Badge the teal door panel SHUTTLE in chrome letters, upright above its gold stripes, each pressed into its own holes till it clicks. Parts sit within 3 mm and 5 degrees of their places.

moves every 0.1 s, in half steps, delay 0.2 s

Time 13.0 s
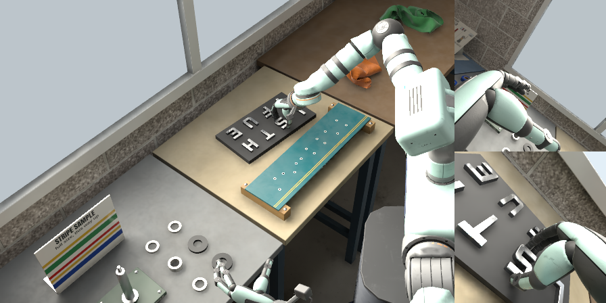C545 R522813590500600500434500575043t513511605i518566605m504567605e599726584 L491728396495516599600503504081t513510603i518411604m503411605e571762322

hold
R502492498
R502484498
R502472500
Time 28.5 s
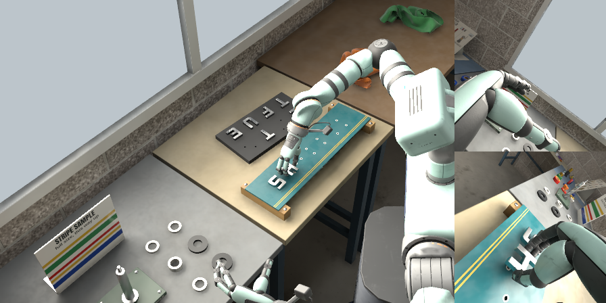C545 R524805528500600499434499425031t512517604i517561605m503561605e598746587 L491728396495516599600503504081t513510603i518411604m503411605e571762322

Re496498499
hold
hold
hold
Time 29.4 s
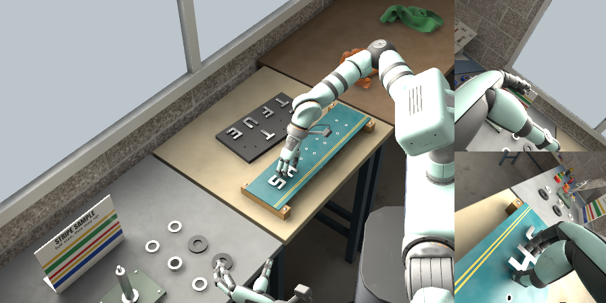C545 R524807528500600499434499425033t512516605i517561606m503562605e597746587 L491728396495516599600503504081t513510603i518411604m503411605e571762322

R502494500t500498500i500503500m500503500
R502490500t500495500i500505500m500504500
R502488498t500496500
R500486498
R499486496
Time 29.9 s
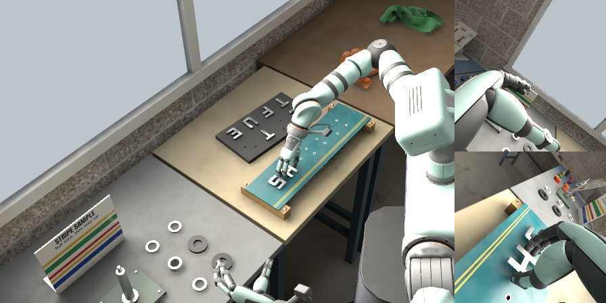C545 R524806528500600499434499425040t512513605i518565606m503566605e597746587 L491728396495516599600503504081t513510603i518411604m503411605e571762322

R489488490
R483490483
R481494481
R483498481502500500500
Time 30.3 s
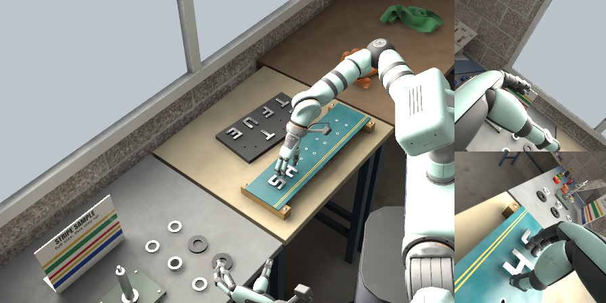C545 R522804526500600499434499425044t512511605i518568606m503567605e594746586 L491728396495516599600503504081t513510603i518411604m503411605e571762322

R490504488
R499508496
R502510500
R504514501
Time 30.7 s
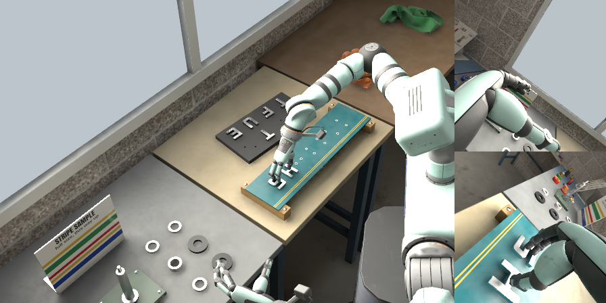C545 R519804523500600500434500425044t512511605i518568606m503567605e590748585 L491728396495516599600503504081t513510603i518411604m503411605e571762322

R504520501t501501500
R502526502
R501526504
hold
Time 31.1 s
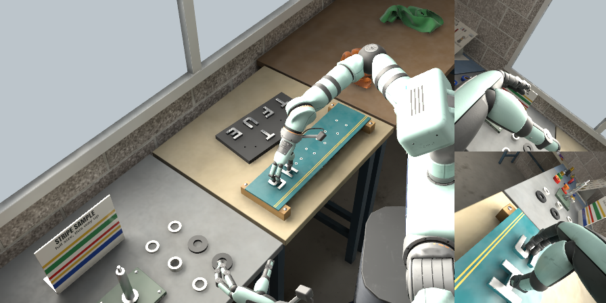C545 R519805523500600501434501425045t511510604i517567605m503567605e590748585 L492728395495516599600503504081t513510603i518411604m503411605e571762322

Rt503503501
R503526505i501501500m501501500
R503524505
R503518505t503504500
R503508505
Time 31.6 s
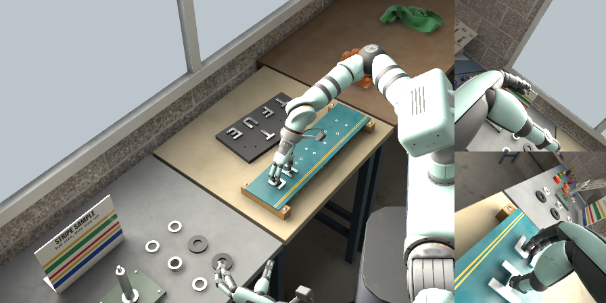C545 R519805523500600501434501425046t512509604i518567605m503567605e589749585 L492728395495516599600503504081t513510603i518411604m503411605e571762322

R504500503
R504492503t503504501
R502490498m499500500
R501490496t500501500
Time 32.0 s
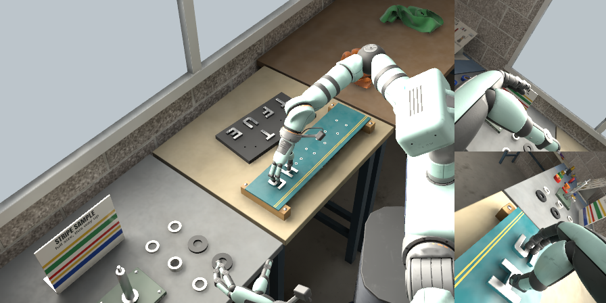C545 R519805523501600501434501425044t513511604i518568605m504568605e590748585 L491728396495516599600503504081t513510603i518411604m503411605e571762322

R503494496t498498500i499500500
R502500498
R502506500
R502510502
